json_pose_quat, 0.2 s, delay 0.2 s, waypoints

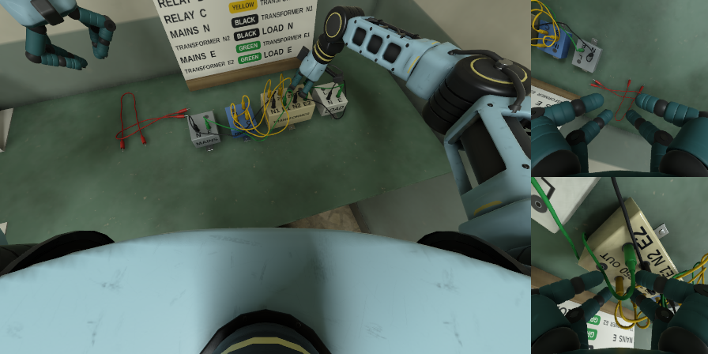R 629 -101 98, 11 34 -93, -92 39 3, 32, tips 19 -24 109, 19 24 109, -19 17 131, -19 -17 130. L 460 331 325, 0 0 -100, -67 74 0, 32, tips 19 24 109, 19 -24 109, -19 -17 131, -19 17 131. Base. Head 0 68. Camera 112 1 594, 38 0 -93, 0 -100 0
{"right": {"position": [0.629, -0.101, 0.098], "rotation": [0.144, -0.541, 0.820, 0.114], "gripper": 0.032, "thumb": [0.019, -0.024, 0.109], "index": [0.019, 0.024, 0.109], "middle": [-0.019, 0.017, 0.131], "ring": [-0.019, -0.017, 0.130]}, "left": {"position": [0.460, 0.331, 0.325], "rotation": [0.002, 0.359, -0.933, 0.000], "gripper": 0.032, "thumb": [0.019, 0.024, 0.109], "index": [0.019, -0.024, 0.109], "middle": [-0.019, -0.017, 0.131], "ring": [-0.019, 0.017, 0.131]}, "base": [0.000, 0.000, 0.000], "head": [0.001, 1.180]}

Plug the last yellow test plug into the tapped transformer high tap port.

{"right": {"position": [0.618, -0.105, 0.195], "rotation": [0.147, -0.541, 0.820, 0.112], "gripper": 0.033, "middle": [-0.019, 0.017, 0.130], "ring": [-0.019, -0.017, 0.131]}, "left": {"rotation": [-0.001, 0.358, -0.934, 0.000], "middle": [-0.019, -0.016, 0.131], "ring": [-0.019, 0.016, 0.131]}, "base": [0.000, -0.001, -0.001], "head": [0.000, 1.180]}
